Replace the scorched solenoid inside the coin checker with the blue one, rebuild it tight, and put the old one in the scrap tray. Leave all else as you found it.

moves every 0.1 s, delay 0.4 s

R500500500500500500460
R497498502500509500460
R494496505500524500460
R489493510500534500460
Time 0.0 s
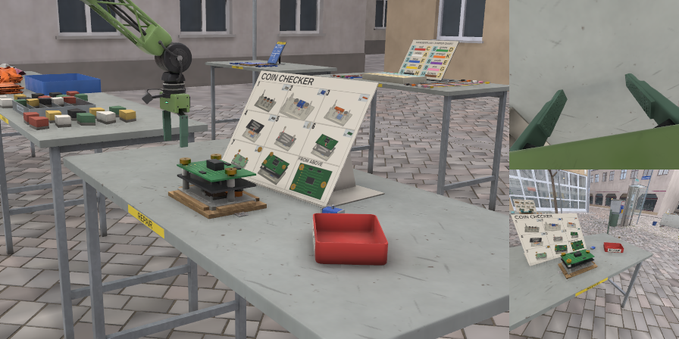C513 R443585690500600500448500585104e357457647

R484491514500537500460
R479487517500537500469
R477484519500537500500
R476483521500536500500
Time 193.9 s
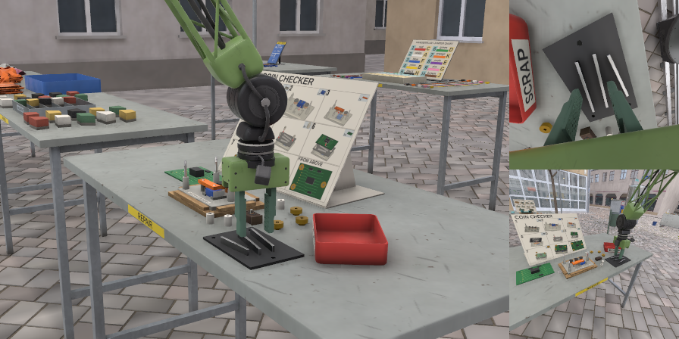C513 R500592506500600500408500462043e431438487

R500512500
R500507500
R500503500
hold
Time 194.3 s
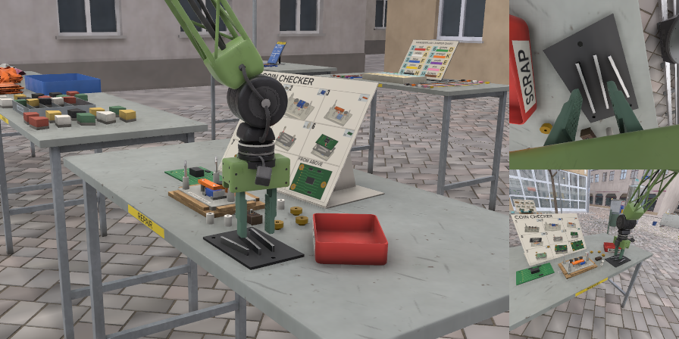C513 R500594506500600500408500462043e432439487

hold
hold
R500500500500500500477
hold
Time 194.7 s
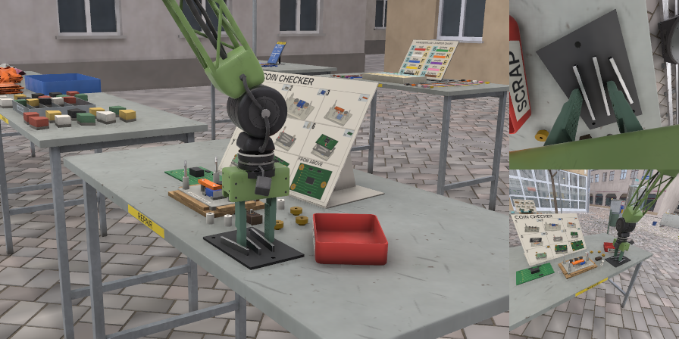C513 R500597506500600500408500462043e433441487

hold
hold
hold
hold
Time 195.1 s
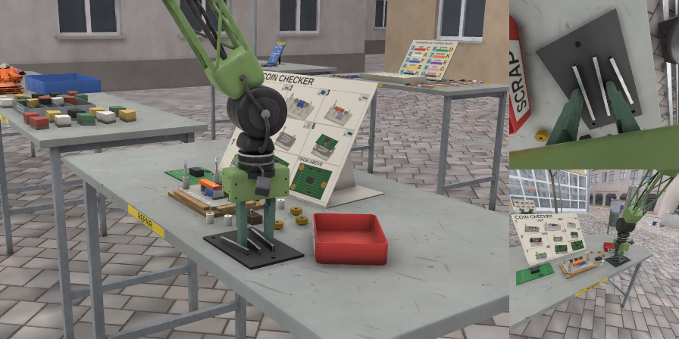C513 R500597506500600500408500462032e433441487

R500498500
R500494500
R499485504
R497474511
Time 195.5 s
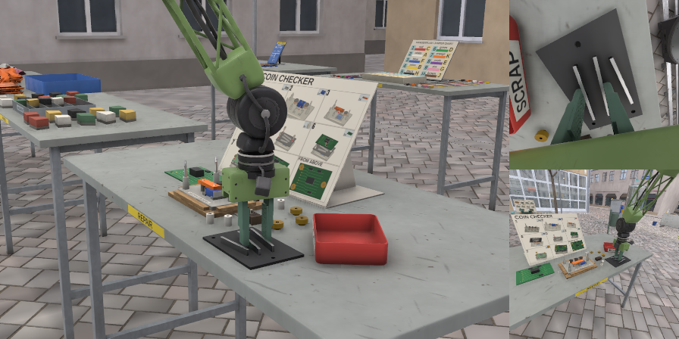C513 R500597506500600500408500462032e433441487

R494468521
R491468531
R488471539
R487475543
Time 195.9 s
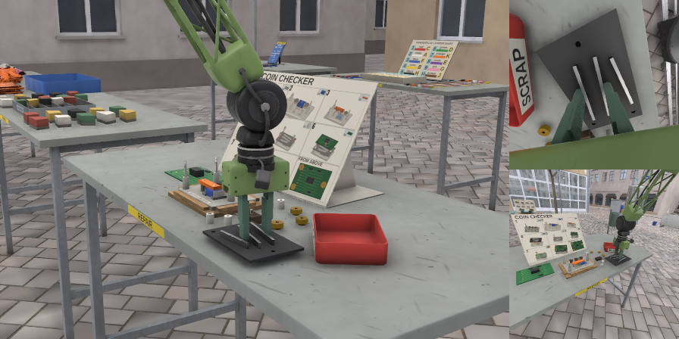C513 R499591508500600500408500462032e430437488

R487479544
R487482545
R486484546
R486486547
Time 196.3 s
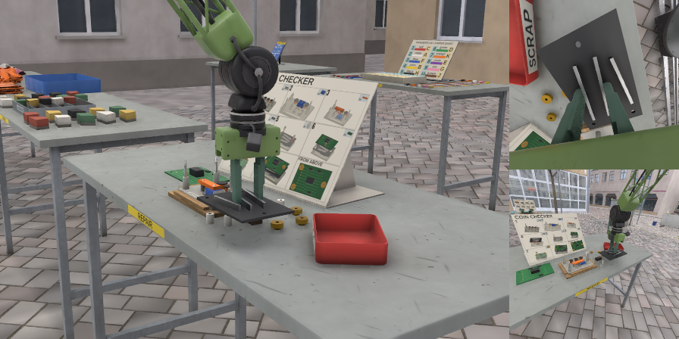C513 R495578523500600500408500462032e420431495

R486488548
R486490548
R486492548
R486496548
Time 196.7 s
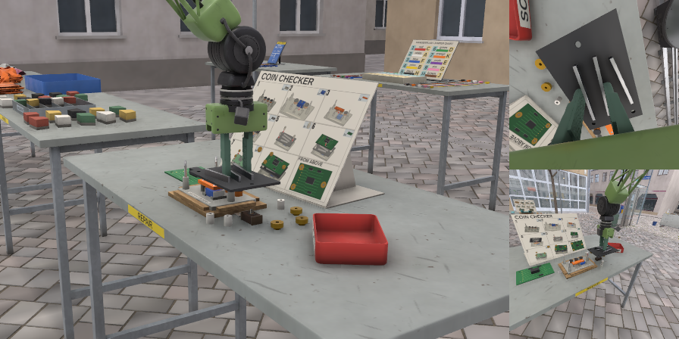C513 R489571543500600500408500462032e414430504

R487501545
R488506540
R491510530
R495513517
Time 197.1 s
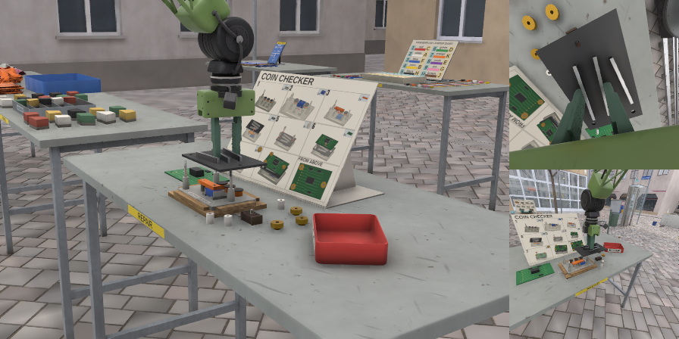C513 R484568563500600500408500462032e409431515

R498510507
R499505502
hold
hold
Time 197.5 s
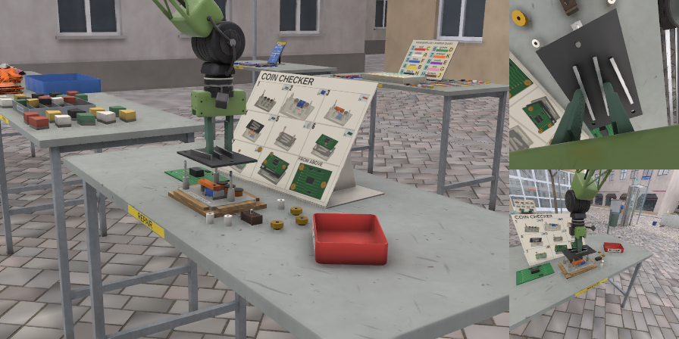C513 R480572577500600500408500462032e409435524

hold
R501502500
R501504500
R500506500
R500507499
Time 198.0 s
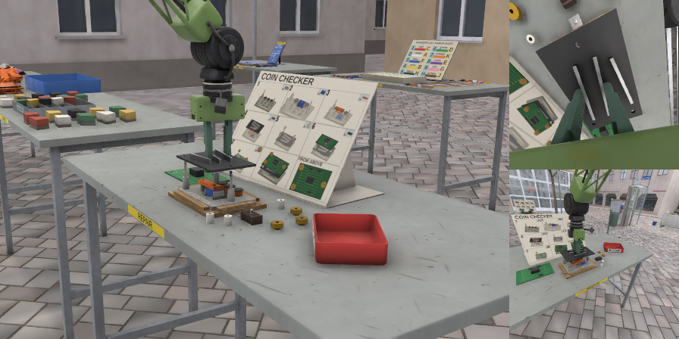C513 R480573577500600500408500462032e409435524

R500507500
R500507500
R499505500
R500505500
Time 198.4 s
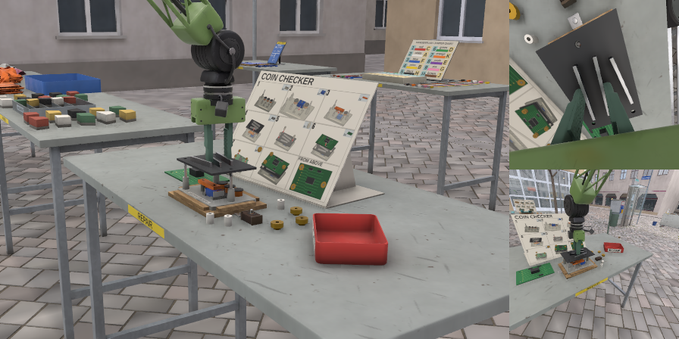C513 R480576577500600500408500462032e410437525

hold
hold
hold
hold
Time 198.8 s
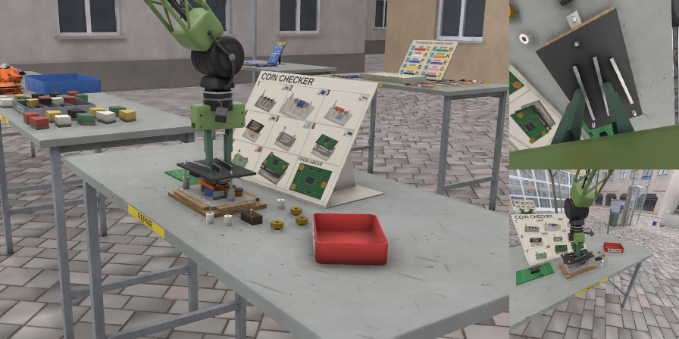C513 R480579577500600500408500462032e411438526

R500506500
R500512499
R500513500
R500509500
R500506500
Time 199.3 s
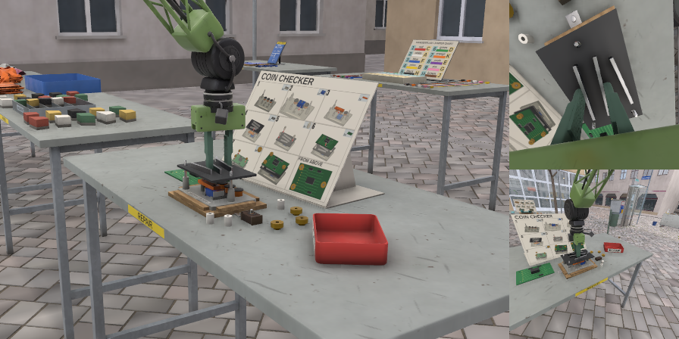C513 R480579577500600500408500462032e412438526

R500504500
hold
hold
R500500500
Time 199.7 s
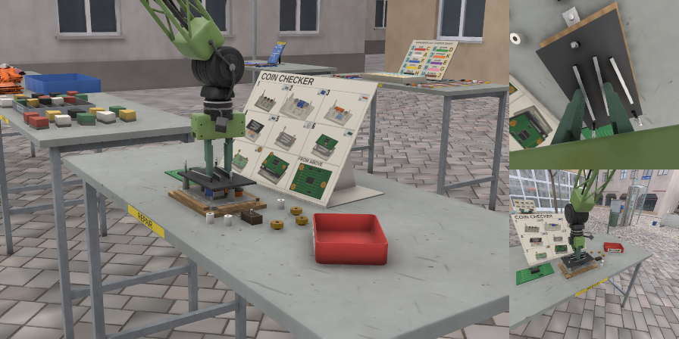C513 R480584577500600500408500462032e413441527

hold
R500501500500500500510
R500501500500500500509
hold
hold
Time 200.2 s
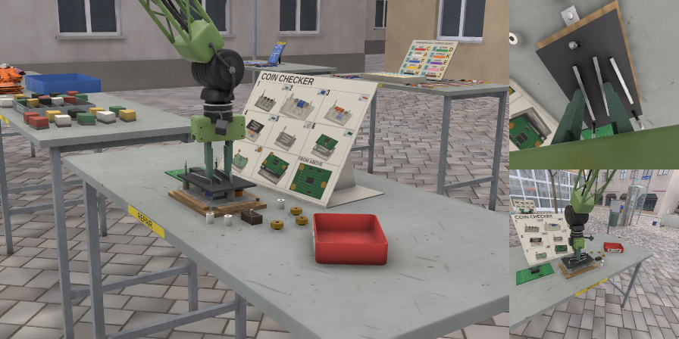C513 R480585577500600500408500462032e414441527

R500499500
R500497500
R500494500
R500490500
R502486499
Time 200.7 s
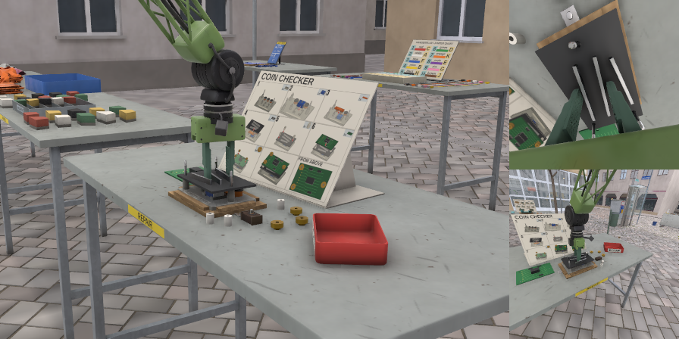C513 R480585577500600500408500462041e414441528

R513482495500499500500
R527482490500497500488
R539492484500496500500
R546502482500495500500
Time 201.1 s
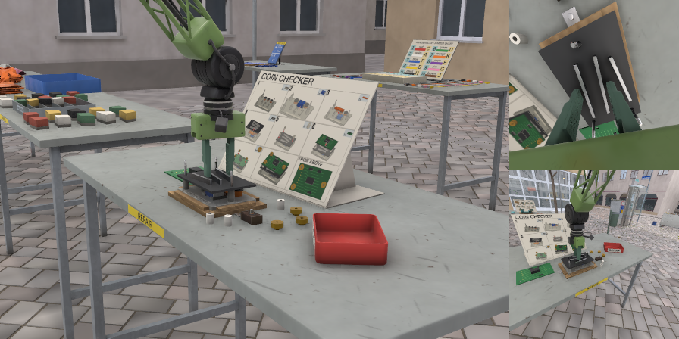C513 R480582577500600500408500462041e412439526

R549513481500495500500
R547519482500495499500
R540526484500495499500
R531529488500495500500
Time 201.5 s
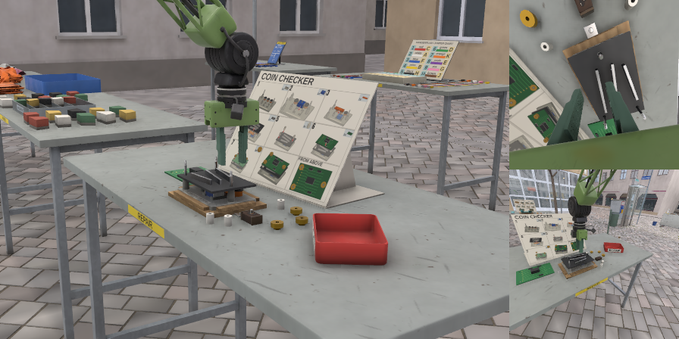C513 R492576572500600500409500458029e419442522

R519525493500496500500
R509519497500497499500
R502510499500498499500
hold
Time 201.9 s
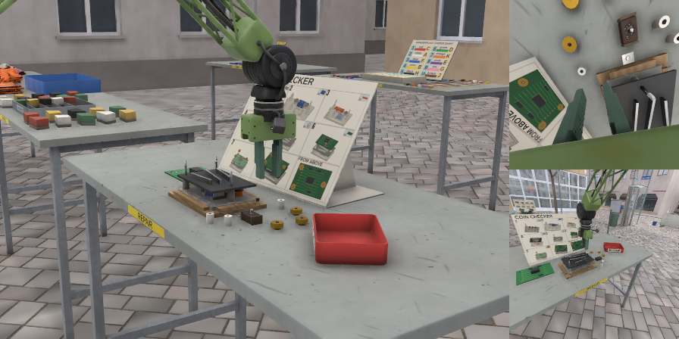C513 R511585564500600500413500451029e432453519

R500500500
hold
R500501501
R500506500
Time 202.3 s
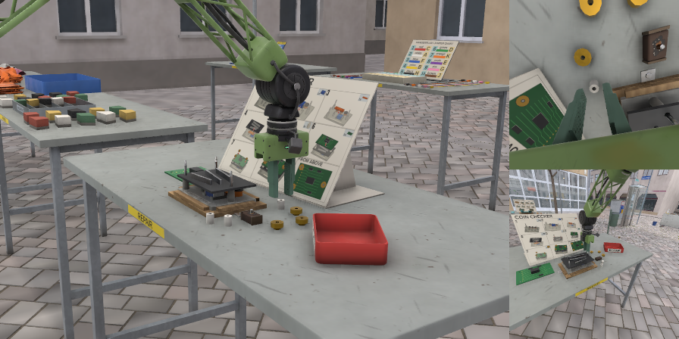C513 R514592563500600500415500448029e435456520

R499512500
R500514500
R499510501
R500507500
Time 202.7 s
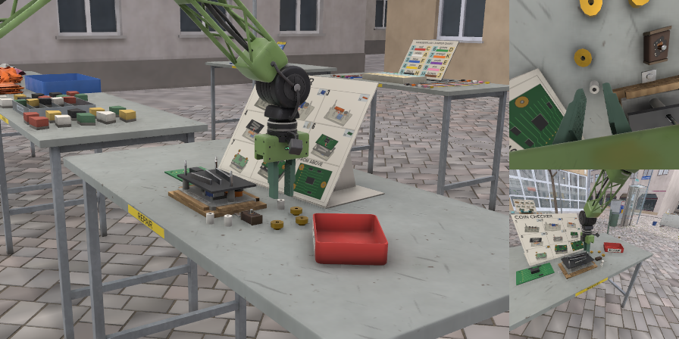C513 R514592563500600500415500448029e435457520

R500505500
hold
hold
hold
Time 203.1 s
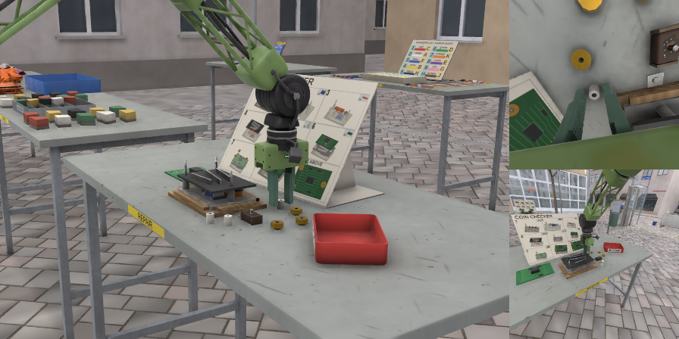C513 R514597563500600500415500448029e437459521

R500500500500500500479
hold
hold
hold
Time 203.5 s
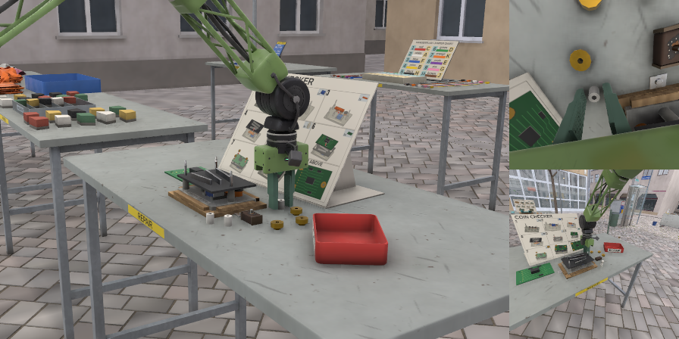C513 R514598563500600500415500448029e437460521

hold
hold
R500498500
R500495500
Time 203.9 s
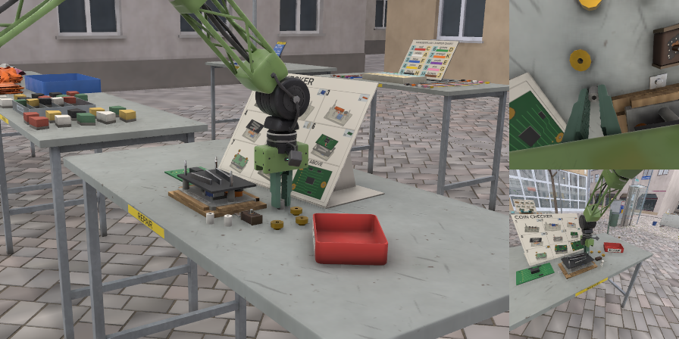C513 R514598563500600500415500448015e437460521

R497484503
R491470507
R482461515
R474462523
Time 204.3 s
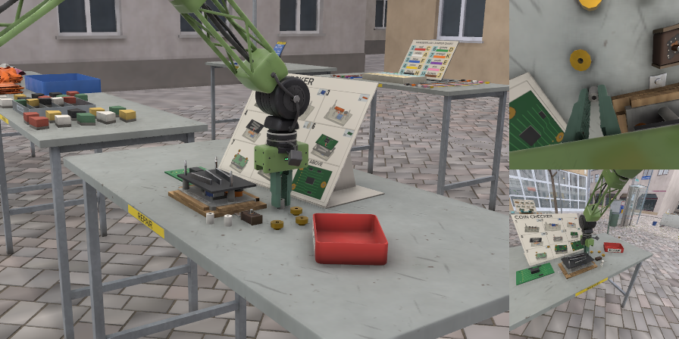C513 R514597563500600500415500448015e437459521

R467468529
R463473533
R461478535
R459484536
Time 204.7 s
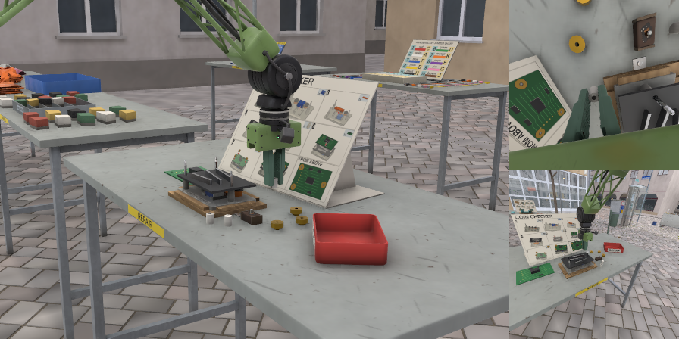C513 R507583569500600500415500448015e428450522

R459489535
R462495533
R470502527
R481508517
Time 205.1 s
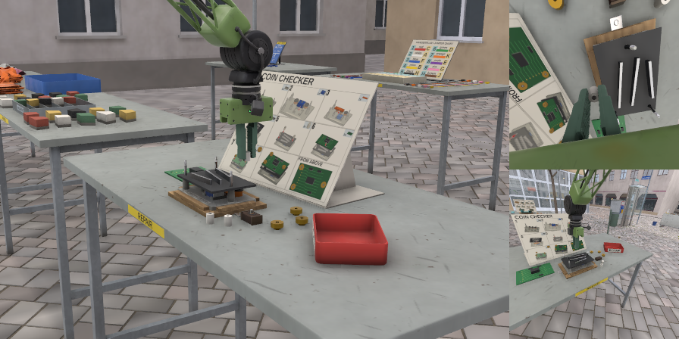C513 R491573584500600500415500448015e415443528

R490509508
R497505503
hold
hold
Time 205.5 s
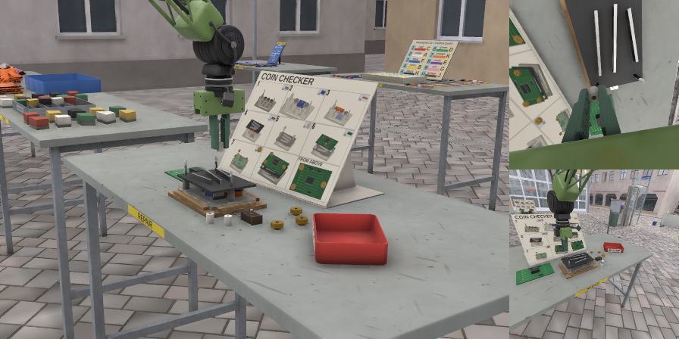C513 R478573595500600500415500448015e408441535

hold
R500502500
R500505501
R500508501
R500510500
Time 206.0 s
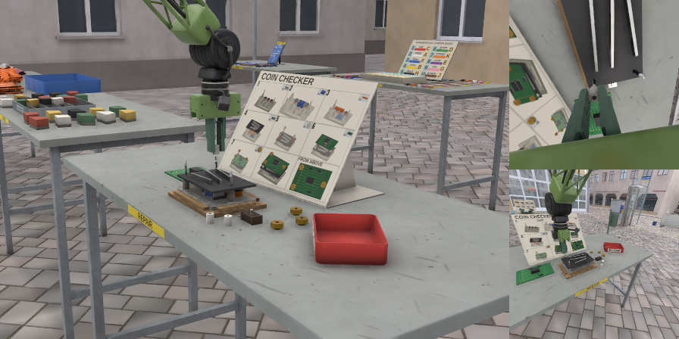C513 R478575596500600500415500448015e408442536

R500509499
R500507500
R500504501
hold
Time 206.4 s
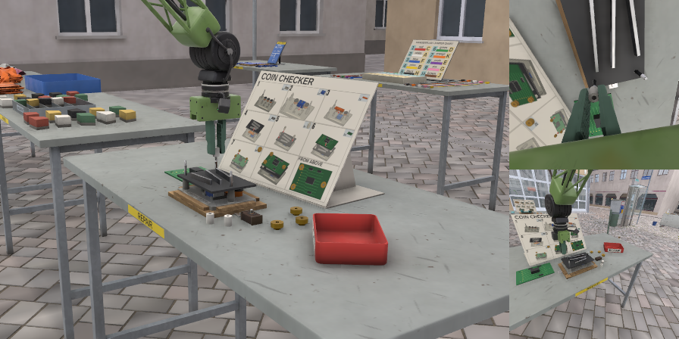C513 R478577596500600500415500448015e409443537

R499500500
R499500499
hold
R501500499
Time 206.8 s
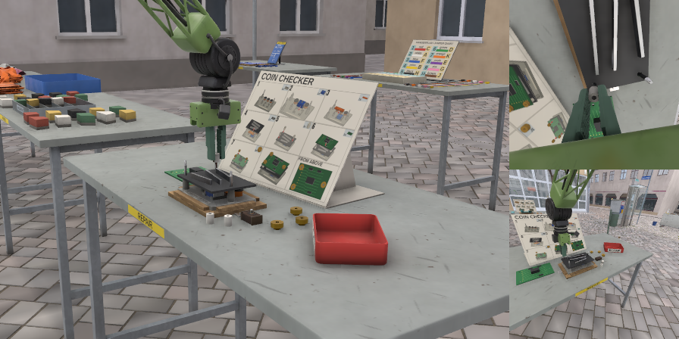C513 R478580596500600500415500448015e410444537

R501500500
hold
R500502501
hold
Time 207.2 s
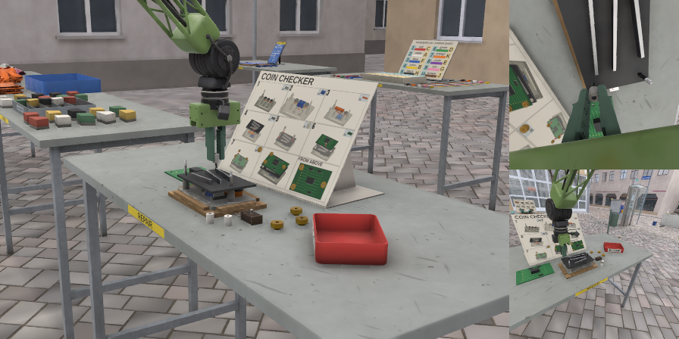C513 R477580596500600500415500448015e410444537

R500501500
hold
hold
R500507500
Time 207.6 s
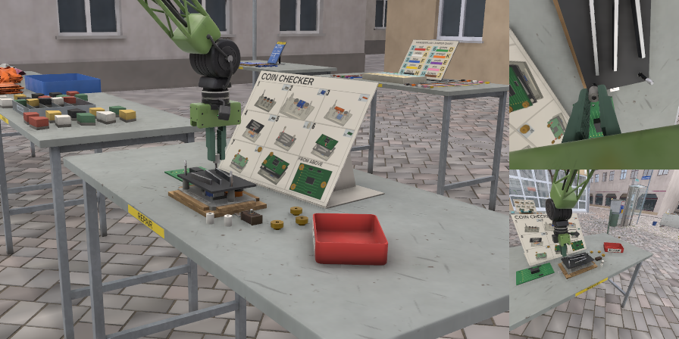C513 R478580596500600500415500448015e410444537

R500512500
R500513500
R499508500
hold
hold
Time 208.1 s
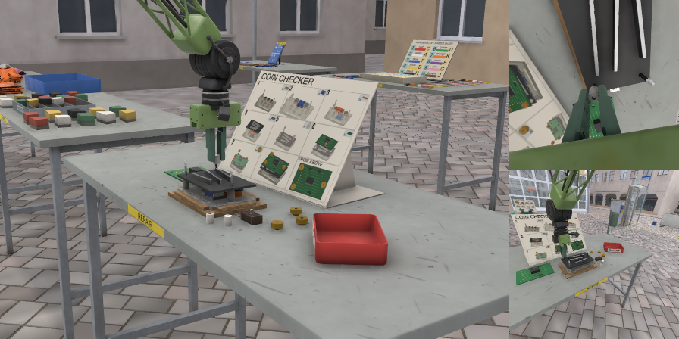C513 R478582596500600500415500448015e411445538

hold
R500501500500500500512
hold
hold
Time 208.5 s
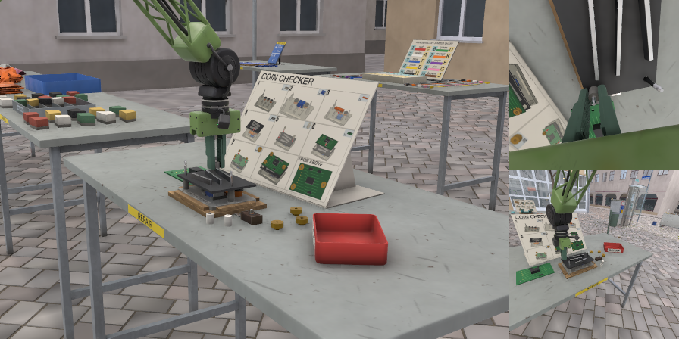C513 R477585596500600500415500448015e411446539

hold
R500496500
R500491500
R500482500
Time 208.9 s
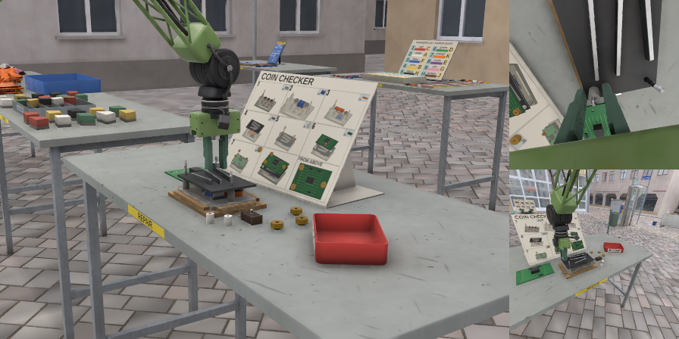C513 R477585596500600500415500448027e411446539

R500475500
R500473492
R501479478
R501488464500500500503
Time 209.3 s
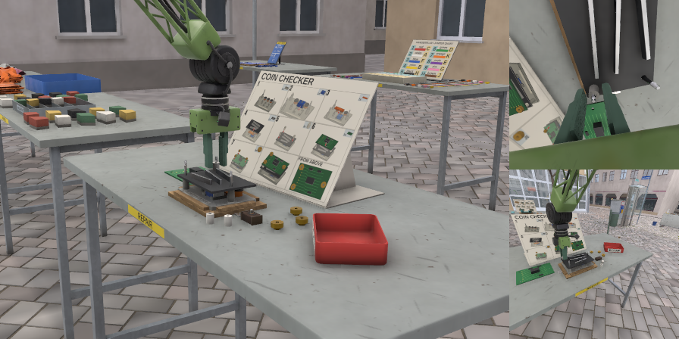C513 R477581596500600500415500448027e410444538

R501496454
R500504450
R500509449
R500511450
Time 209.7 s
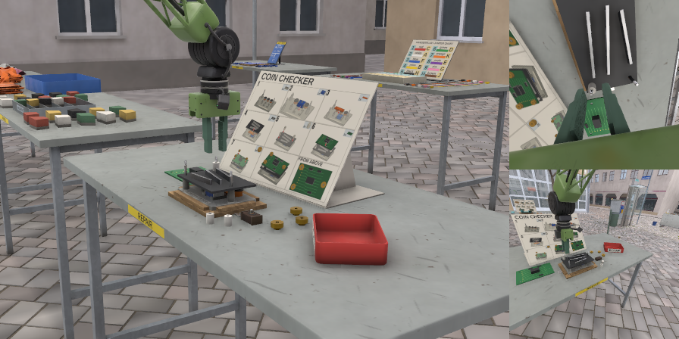C513 R478572588500600500415500448027e407437530

R501513451
R501516451
R501520452
R500522457
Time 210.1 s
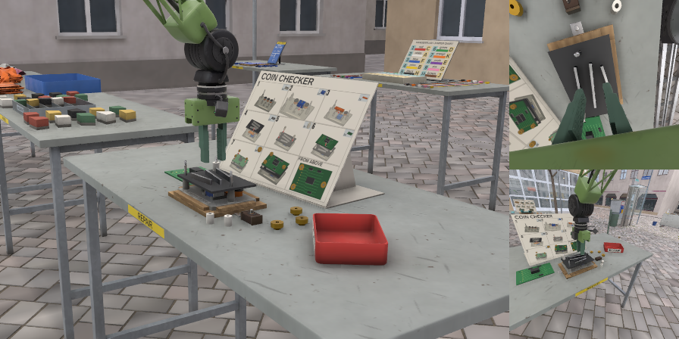C513 R477575567500600501415501447030e408432519

R500524464
R500523474
R500520485
R501513494
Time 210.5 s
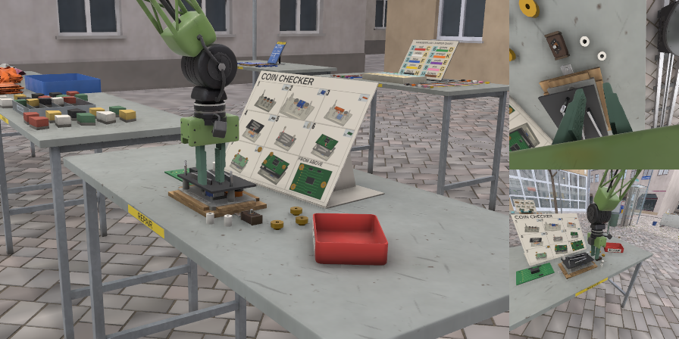C513 R477583547500600501415501448030e413431510

R500506498
hold
hold
hold
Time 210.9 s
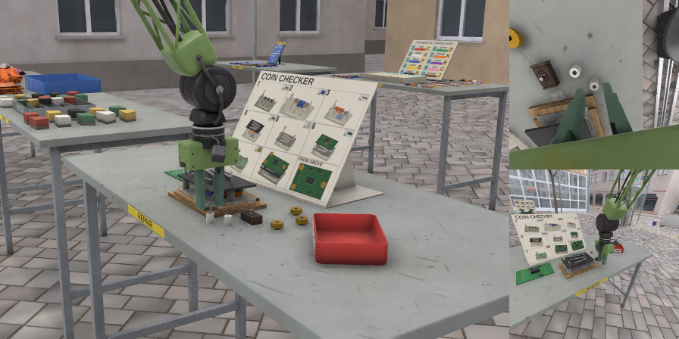C513 R477592539500600500415500447030e418434508

R500506500
R500512501
R500514501
R500511500
R500507500
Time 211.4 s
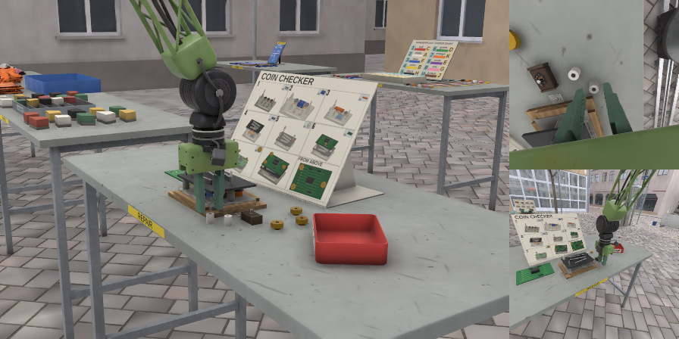C513 R477592539500600500415500448030e418435508

R500504500
hold
R500501500
hold
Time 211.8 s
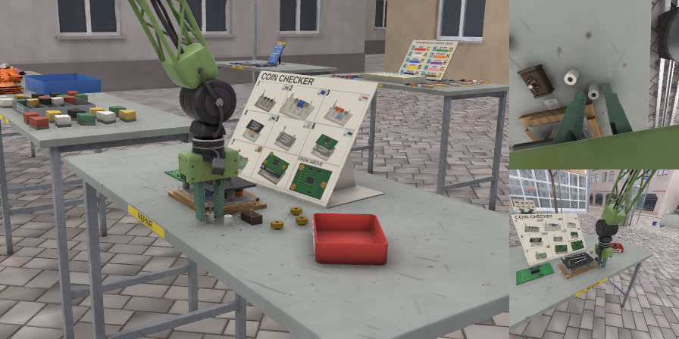C513 R477597539500600500415500448030e421438510

hold
R500499500500500500478
hold
R500500500
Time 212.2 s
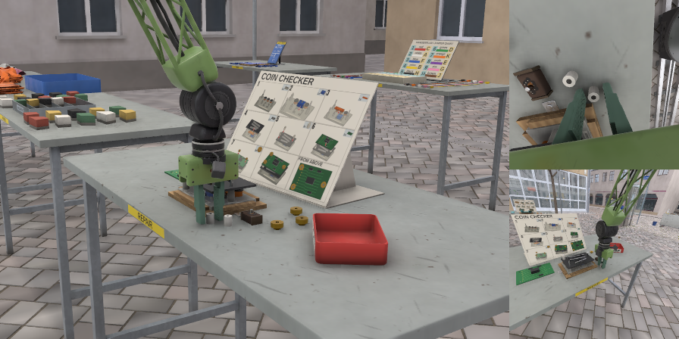C513 R477598539500600500415500448030e421438510

hold
hold
hold
R500500500
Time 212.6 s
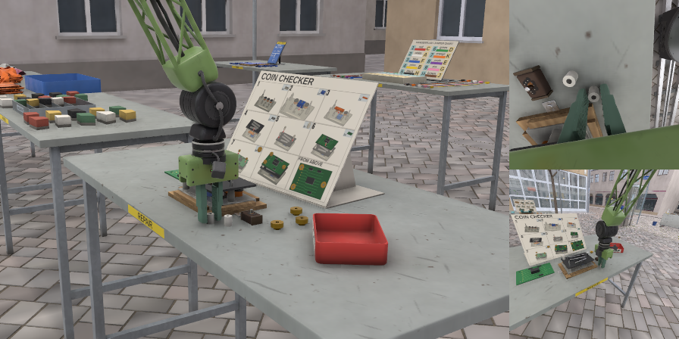C513 R477598539500600500415500448015e421438510

R500497500
R500491501
R499478504
R497468509
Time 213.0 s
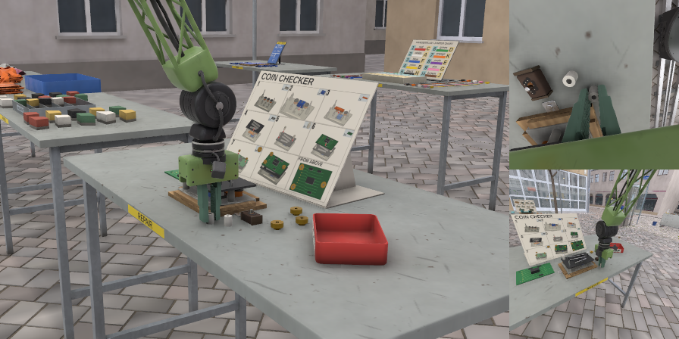C513 R477598539500600500415500448015e421438510

R492463519
R489465528
R486470536
R486475540
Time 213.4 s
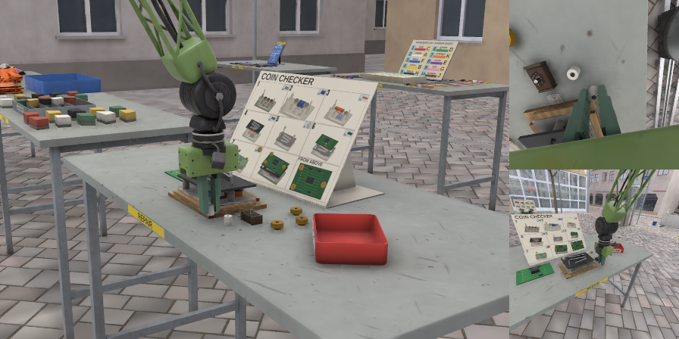C513 R476590541501600500415501448015e416433509

R484481543
R483485544
R483489545
R484493546
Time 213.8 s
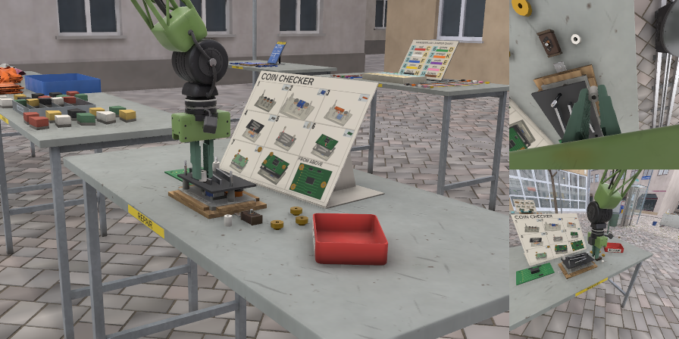C513 R471577555501600500415500448015e406428513

R485499542
R487505535
R491509524
R495510513
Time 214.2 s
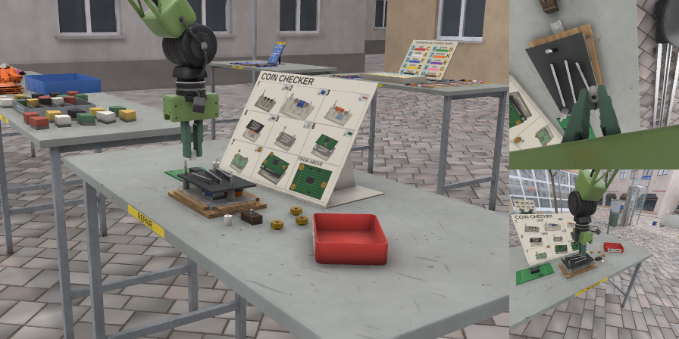C513 R465571574500600500415500448015e400428522

R498506505
hold
hold
R500502500
